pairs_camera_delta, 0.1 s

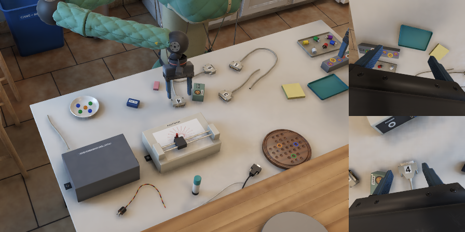R 19 -88 1701, 4 87 50, -96 17 -22, 70. L 696 -258 1706, -5 65 76, -89 32 -33, 110. Camera 1283, 5 -66 -75

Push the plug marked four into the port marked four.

R: position x=-1 y=+14 z=+16 rotation rx=+1.6 ry=-0.2 rz=+0.3 | L: position x=+0 y=+0 z=+0 rotation rx=-0.1 ry=+0.0 rz=+0.0
